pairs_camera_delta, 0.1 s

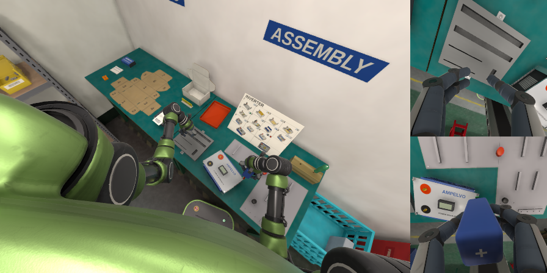R 231 188 797, 2 50 87, 80 51 -31, 36, tips 0 -26 144, 12 26 146, -12 27 146. L -111 -12 999, 1 49 87, 95 27 -16, 30, tips 0 24 146, 12 -23 146, -12 -23 146. Base. Camera 1016, 0 -49 -87

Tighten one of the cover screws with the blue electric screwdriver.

R: position x=+1 y=+3 z=+4 rotation rx=-0.3 ry=+0.5 rz=+0.9 grip=-15 thumb thumb_x=+0 thumb_y=+27 thumb_z=-10 index index_x=+0 index_y=-24 index_z=-8 middle middle_x=+0 middle_y=-24 middle_z=-8 | L: position x=+0 y=+0 z=+1 grip=+1 thumb thumb_x=+0 thumb_y=+0 thumb_z=-1 index index_x=+0 index_y=+0 index_z=+0 middle middle_x=+0 middle_y=+0 middle_z=+0 | base forward=+0 left=+0 turn_left=+0.0
